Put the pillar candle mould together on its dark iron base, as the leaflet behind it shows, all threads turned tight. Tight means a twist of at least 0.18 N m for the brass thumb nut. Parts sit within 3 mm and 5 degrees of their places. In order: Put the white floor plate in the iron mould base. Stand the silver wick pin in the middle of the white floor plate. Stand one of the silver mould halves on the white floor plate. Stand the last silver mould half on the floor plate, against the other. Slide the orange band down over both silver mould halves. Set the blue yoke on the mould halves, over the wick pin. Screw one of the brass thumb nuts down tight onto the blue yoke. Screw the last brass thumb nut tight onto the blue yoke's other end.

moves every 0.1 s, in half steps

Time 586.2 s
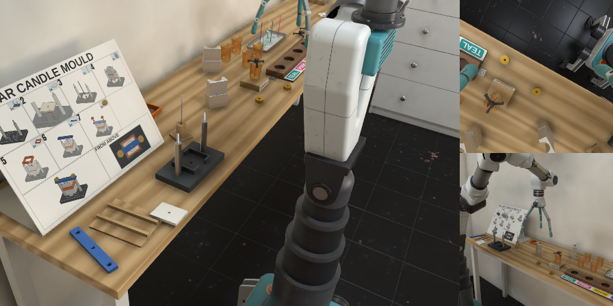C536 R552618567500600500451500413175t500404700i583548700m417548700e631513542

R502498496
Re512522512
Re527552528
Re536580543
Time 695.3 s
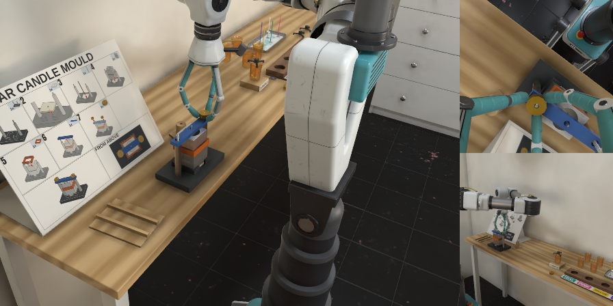C536 R495644489500600500462500408024t500481699i516510699m485509699e552581556

R499498497500364500500t500498500i502500500m499501500
R501498498500354500500t500498500i502501500m498501500
R501498498500352500500t500498500m498501500
R501498498500350500500m499501500e510496502
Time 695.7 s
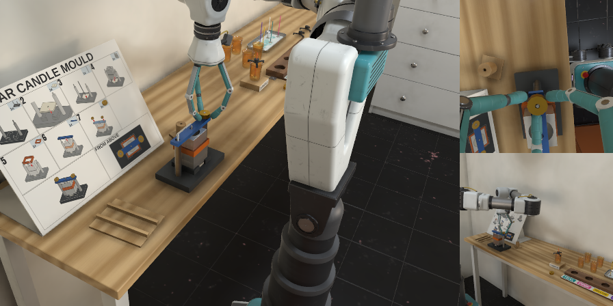C536 R495644489500600500551500414030t500479699i519511699m482511699e552581556

R502498496500350500500t500499500i501500500m499501500
R502498496500350500500t500498500i501501500m498501500
R502498496500350500500i501501500m498501501
R501498498500350500500t500499501m498501501e510498502
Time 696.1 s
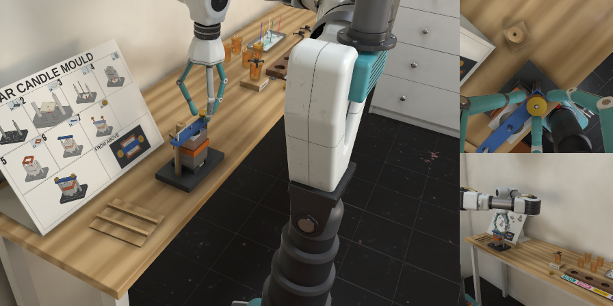C536 R495644489500600500599500484033t500477699i520512699m480512699e552581556

R499498497500350500500i501500500
R501498498499350502500
R502498496499350502500
R502498496499350502500e512498503
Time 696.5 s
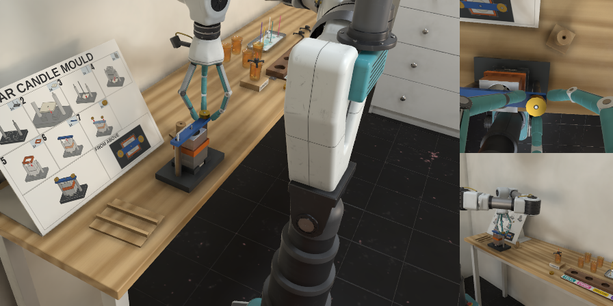C536 R495644489500600499582500557034t500477700i521512699m480512700e552581556

R500498496502350501500
R499498497502350501500
R499496497500350500500
R501496498500350500500
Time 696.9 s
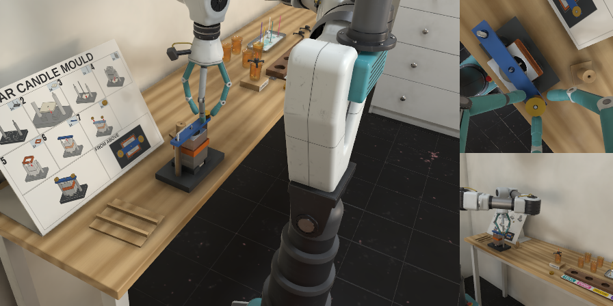C536 R495644489500600500498500600034t500477700i521512699m480512700e552581556

R502498496500350500500e510496502
R502498496500350500500
R502498496500350500500
R501498498500350500500
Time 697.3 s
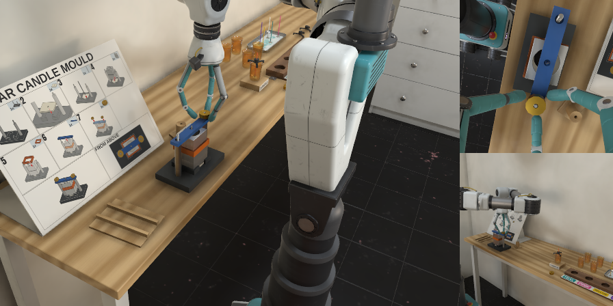C536 R495644489500600500429500570034t500477700i521512699m480512700e552580556

R501498498500350500500
R499498497500350500500e509496504
R500498496500350500500
R500498496500360500500
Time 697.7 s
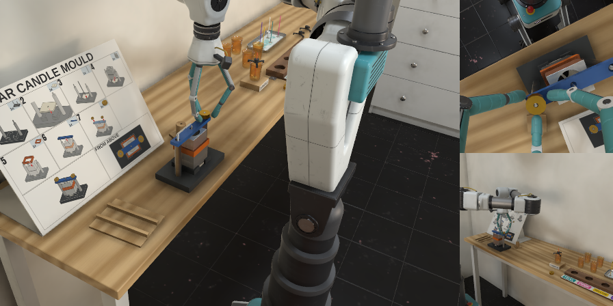C536 R495644489500600500400500491034t500477700i521512699m480512700e552580556

R502498496500400500500
R502498496500446500500
hold
hold
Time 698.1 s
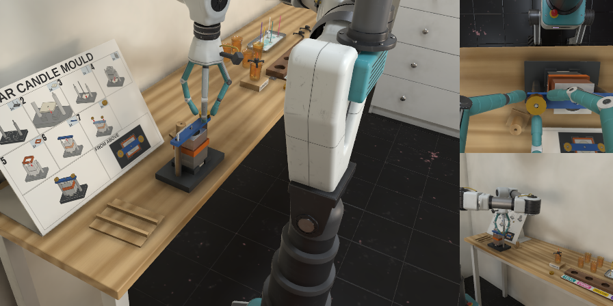C536 R495644489500600500414500449034t500477700i521512699m480512700e552580556

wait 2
Rt500506500i495497500m505497500
Rt500511500i490495500m509494500
Rt500504499i496498499m505497499
Rt500507497i493496497m507495497
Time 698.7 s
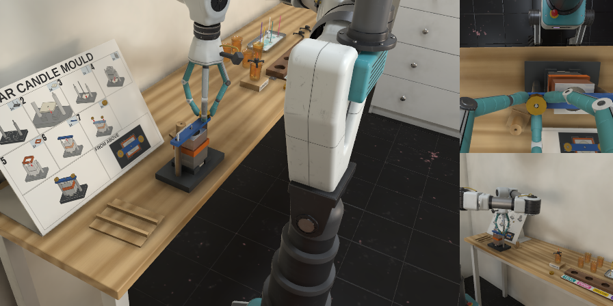C536 R495644489500600500414500449024t500481700i516509700m485509700e552580556

Rt500511495i488493494m512493494
hold
R500496496500524500500t500510497m511494496
R500496496502568501500i489493496
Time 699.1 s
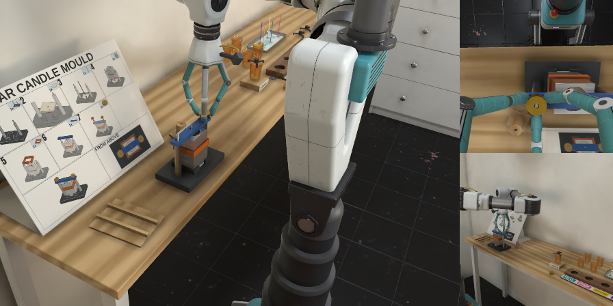C536 R495644489500600500413500451022t500482699i515509698m486509699e552580556

R500496496502610501500t500509497
R500496496500632500500e510496502
R500496496500640500500
R501496498500642500500
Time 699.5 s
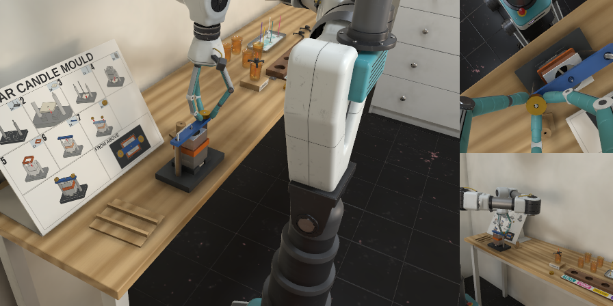C536 R495644489500600500401500517022t500482699i515508698m486508699e552580556

R500496496500642500500
R499496497500642500500
R499496497500642500500e512496503
R499496497500642500500
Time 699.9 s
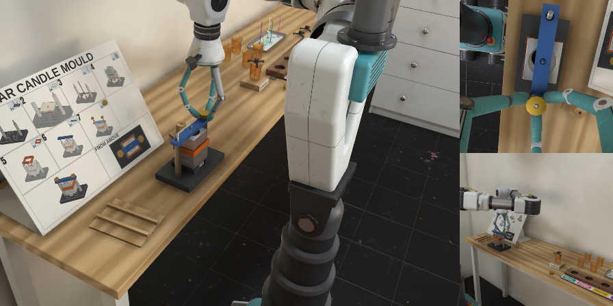C536 R495645489500600500446501584022t500482699i515508698m486509699e552581556

R499496497502642501500
R499496497502642501500
R499496497500642500500
R499496497500642500500
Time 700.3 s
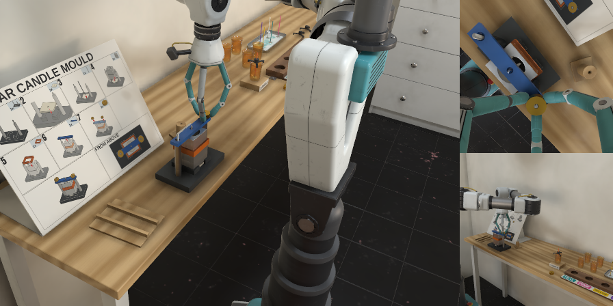C536 R495645489500600500515500599022t500482699i515508698m486509699e552581556

R499494497500642500500e512496503
R499494497502642501500
R499494497502642501500
R501496498500642500500
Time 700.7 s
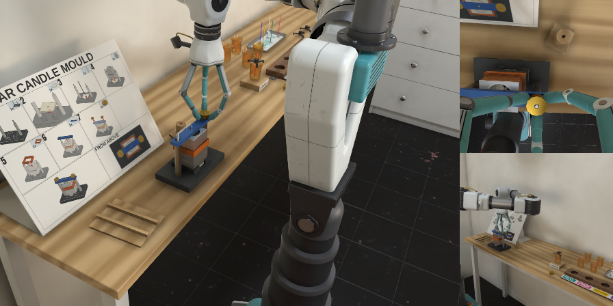C536 R495644489500600500588500547022t500482699i515509699m486509699e552581556

R501496498500642500500m511492496
R501494498500642500500e512496503
R501494498500642500500
R501494498500642500500
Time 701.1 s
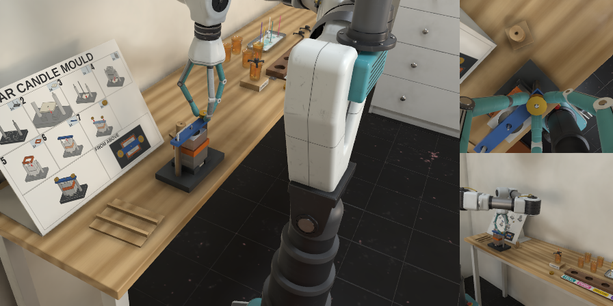C536 R495644489500600500597500476022t500482699i515509699m486509699e552581556

R501494498500642500500
R501494498501642498500
R501494498501642498500e503496499
R501494498501642498500
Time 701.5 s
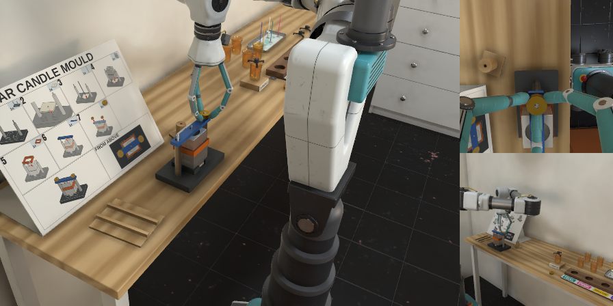C536 R495644489500600500539500408022t500482699i515509699m486509699e552581556

R501494498500642500500
R502494496500640500500
R503494497500616500500
R502494496501572498500
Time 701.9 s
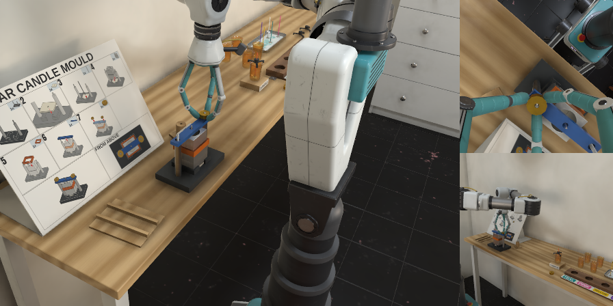C536 R495644489500600500461500408022t500482699i516509699m486509699e552582556

hold
R502494496
R502494496502502501500
hold
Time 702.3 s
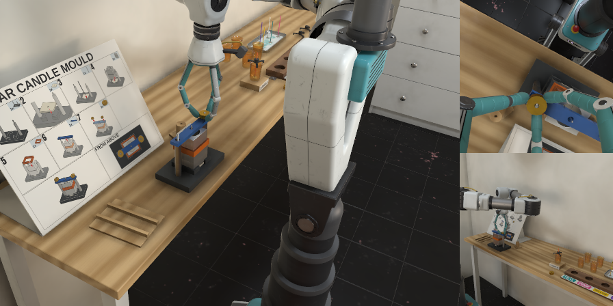C536 R495645489500600500449500414022t500482699i516509699m486509699e552582556

hold
R502494496500500500500
hold
hold
R502492496
R502490496
hold
Rt500508498m511492495
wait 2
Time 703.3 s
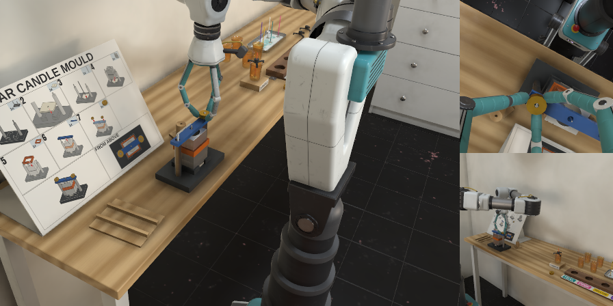C536 R495644489500600500448500414022t500482699i515509699m486508699e552582556

R502492496500488500500t500504499i494496498m506496498
R503492497500472500500t500500499i500501500m500501500e510492502
R503492497500434500500t500499500i501501500m499501500e510492502
R502494496500398500500t500499500i502501500m499501500e508492501
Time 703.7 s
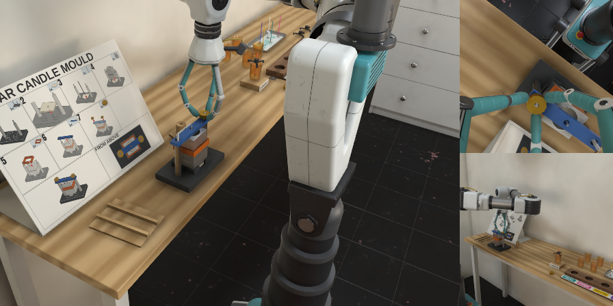C536 R495644489500600500462500408025t500481699i516510699m483509700e552581556

R502498496500372500500t500498500i502500500m499501500
R501500498500362500500t500497500i503501500m499502500
R501500498500358500500i502501500m497502500
R501498498500358500500t500498500i502501500
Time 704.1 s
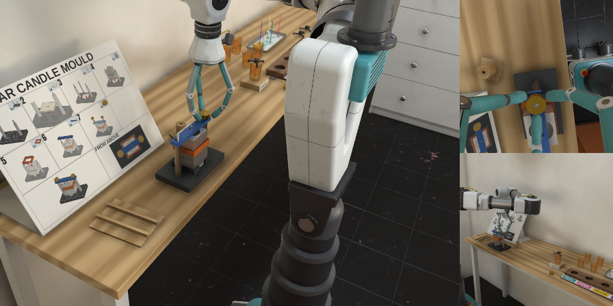C536 R495644489500600500547500412031t500478699i519511699m481511700e552581556

R499498497500358500500e506498501
R500498496500358500500t500499501
R500498496499358502500
R502498496499358502500i501501500
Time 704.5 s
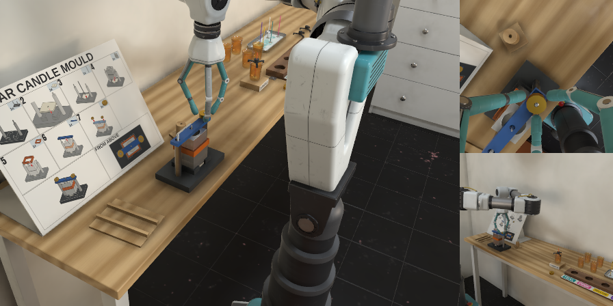C536 R495644489500600499597500475034t500477700i520511699m480512700e552581556

R501498498499358502500e514498504
R501498498502358501500
R501498498502358501500
R502498496500358500500
